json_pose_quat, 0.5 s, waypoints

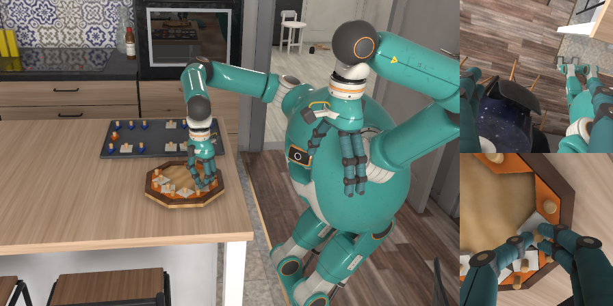R 468 -7 46, -1 4 -100, -54 84 4, 4, tips 0 -12 146, 12 10 146, -12 8 147. L 336 425 321, 0 0 -100, 0 -100 0, 126, tips 0 75 145, 12 -74 147, -12 -74 147. Base. Camera 752 968 702, -31 -82 -48, -94 34 3
{"right": {"position": [0.468, -0.007, 0.046], "rotation": [0.001, 0.280, -0.960, -0.023], "gripper": 0.004, "thumb": [0.000, -0.012, 0.146], "index": [0.012, 0.010, 0.146], "middle": [-0.012, 0.008, 0.147]}, "left": {"position": [0.336, 0.425, 0.321], "rotation": [0.001, 1.000, 0.000, 0.000], "gripper": 0.126, "thumb": [0.000, 0.075, 0.145], "index": [0.012, -0.074, 0.147], "middle": [-0.012, -0.074, 0.147]}, "base": [0.000, 0.000, 0.000]}

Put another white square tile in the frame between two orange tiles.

{"right": {"position": [0.468, -0.007, 0.048], "gripper": 0.022, "thumb": [0.000, -0.019, 0.146], "index": [0.012, 0.018, 0.147], "middle": [-0.012, 0.019, 0.147]}}
